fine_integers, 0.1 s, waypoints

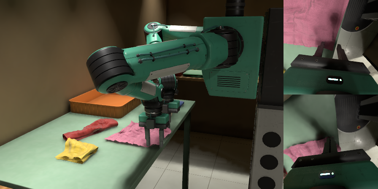R 313 35 20, -3 0 -100, -100 0 3, 2. L 306 231 19, -4 0 -100, -100 0 4, 44. Base. Camera -22 1191 489, 36 -90 -26, -93 -37 -1
31295,3523,2004,22022,-22076,-396,204,30584,23139,1932,21999,-22022,-516,4363,0,0,0

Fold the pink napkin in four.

31274,3543,1990,22023,-22073,-393,346,30482,23142,1550,22017,-22017,-579,4363,-4,4,1
